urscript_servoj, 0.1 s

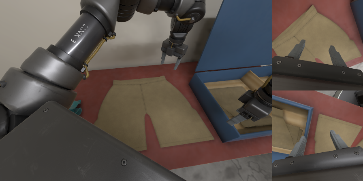R joints 127 30 -124 122 -62 19 -67, 454 -227 190, 0 0 -100, -90 43 0, 70. L joints 115 1 -123 65 -71 36 -40, 622 97 204, -1 0 -100, -22 -98 0, 70. Torso joints 695. Base. Head 28 52. Camera 117 35 576, 54 29 -79, 47 -88 0
servoj([2.2213, 0.5247, -2.1674, 2.1359, -1.0773, 0.3391, -1.1643]) # right
rq_move(93) # right
servoj([2.0089, 0.0165, -2.1464, 1.1354, -1.2401, 0.6370, -0.6959]) # left
rq_move(93) # left
set_torso([0.695])
set_base([0.000, 0.000, 0.0000])
set_head([0.4894, 0.9073])

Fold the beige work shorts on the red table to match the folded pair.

servoj([2.1857, 0.5023, -2.1809, 2.1532, -1.0454, 0.2894, -1.5302]) # right
rq_move(104) # right
servoj([1.9450, -0.0044, -2.1290, 1.0408, -1.2733, 0.5982, -0.4919]) # left
rq_move(104) # left
set_base([0.000, 0.000, -0.0001])
set_head([0.4886, 0.9063])
